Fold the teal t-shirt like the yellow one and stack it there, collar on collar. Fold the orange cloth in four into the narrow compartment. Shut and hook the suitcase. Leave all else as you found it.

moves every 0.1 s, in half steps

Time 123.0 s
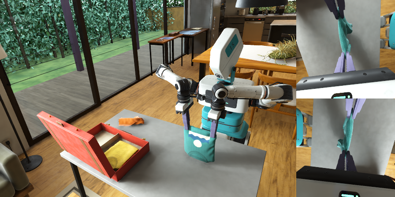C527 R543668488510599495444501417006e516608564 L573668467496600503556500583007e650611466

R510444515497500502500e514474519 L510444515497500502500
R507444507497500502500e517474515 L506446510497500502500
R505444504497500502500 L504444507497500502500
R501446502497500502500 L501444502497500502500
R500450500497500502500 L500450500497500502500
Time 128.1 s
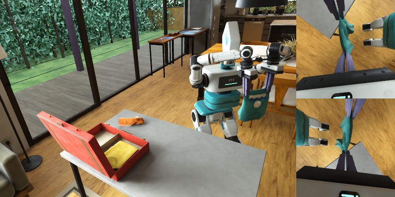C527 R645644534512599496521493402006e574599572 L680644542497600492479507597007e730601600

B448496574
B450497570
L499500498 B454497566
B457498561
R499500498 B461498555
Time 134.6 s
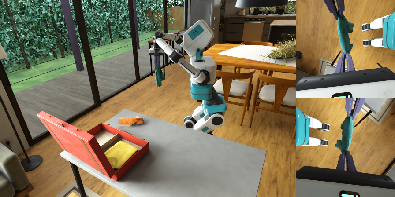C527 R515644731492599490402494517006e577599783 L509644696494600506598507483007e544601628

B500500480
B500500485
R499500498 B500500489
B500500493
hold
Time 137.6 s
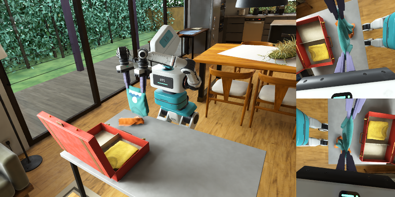C527 R453644588505599488437493423006e437599667 L481644565492600498563507578007e557601562

B524501543
L498500501 B520501536
B516500528
B511500519
R499500503 B507500511
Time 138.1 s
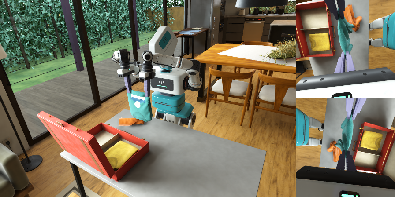C527 R457644569506599488447493415006e431599645 L487644550492600496552507585007e564601557

L499498503
hold
hold
hold
hold
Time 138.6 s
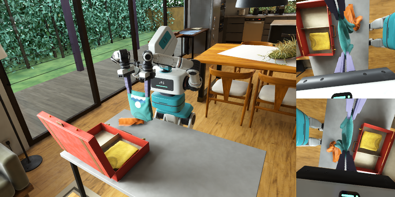C527 R457644568506599488448493415006e431599645 L488644549492600496552507585007e564601556

hold
hold
hold
hold
hold
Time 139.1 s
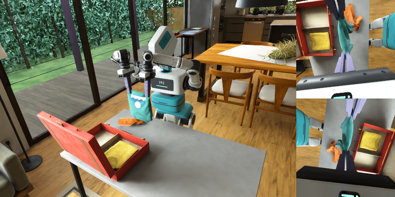C527 R457644568506599488448493415006e431599644 L488644549492600496552507585007e564601556

hold
hold
hold
hold
hold
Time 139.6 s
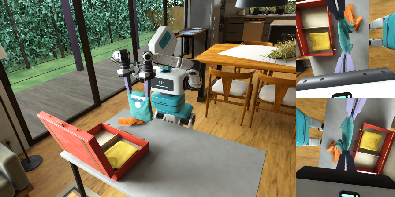C527 R457644568506599488448493415006e431599644 L488644549492600496552507585007e564601556

hold
hold
hold
hold
hold
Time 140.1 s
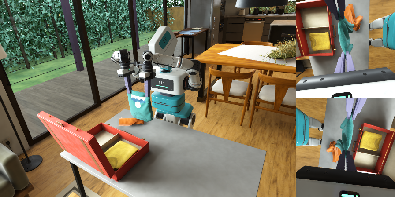C527 R457644568506599488448493415006e431599644 L488644549492600496552507585007e564601556

hold
hold
B501500499
B510500494
B525500484
B537499477
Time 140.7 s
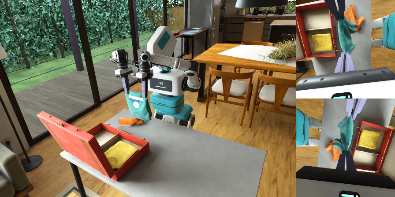C527 R451644565506599487445492417006e428599643 L481644545492600496555508583007e559601552

L495504496 B540499475
R498500501 B532499480
B516500490
hold
hold
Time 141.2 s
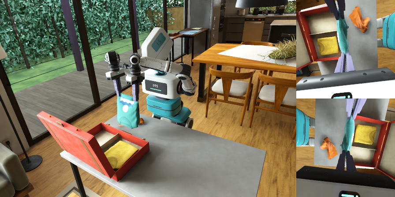C527 R440644559506599488441493419006e420599638 L469644538492600497558507581007e545601539

hold
R499502498
hold
hold
hold
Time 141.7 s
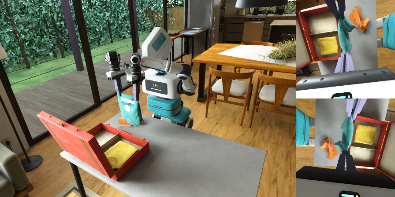C527 R441644559505599488441493419006e421599638 L469644538492600497558507581007e546601540

hold
hold
hold
hold
hold
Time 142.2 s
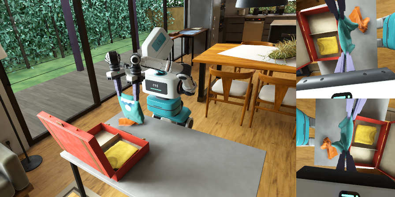C527 R441644559505599488441493419006e421599638 L469644538492600497558507581007e546601539

hold
hold
hold
hold
hold
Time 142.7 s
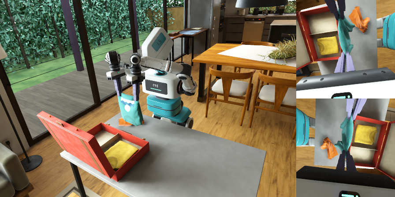C527 R441644559505599488441493419006e421599638 L469644538492600497558507581007e546601539

hold
hold
hold
hold
hold
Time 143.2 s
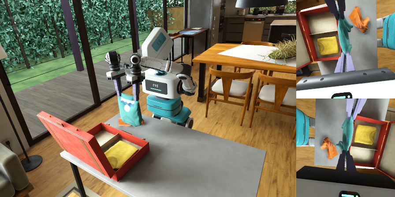C527 R441644559505599488441493419006e421599638 L469644538492600497558507581007e546601539

hold
hold
hold
hold
hold
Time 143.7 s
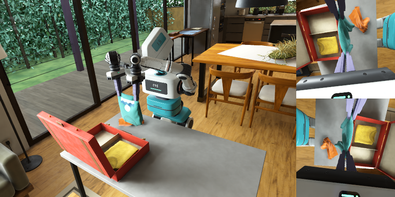C527 R441644559505599488441493419006e421599638 L469644538492600497558507581007e546601539

hold
hold
hold
hold
hold
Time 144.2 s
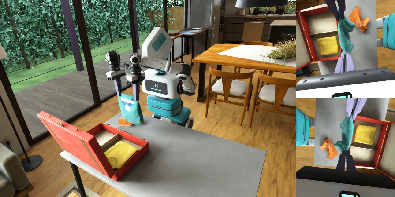C527 R441644559505599488441493419006e421599638 L469644538492600497558507581007e546601539

hold
hold
hold
hold
R497500492498500501500 L499500491498500501500
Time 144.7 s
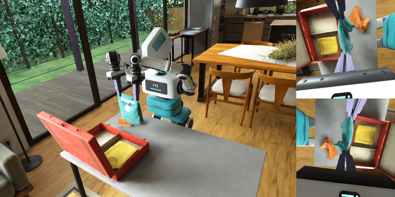C527 R440644559505599487441493419006e421599638 L469644538492600497558507581007e546601539

R495498484496500500500 L497500483498500504500
R494498475494500502500 L495498473496500505500
R491498468493500504500 L492498465493500504500
R489498460493500507500 L491498459490500506500
R486498452489500509500 L487498454488500507500
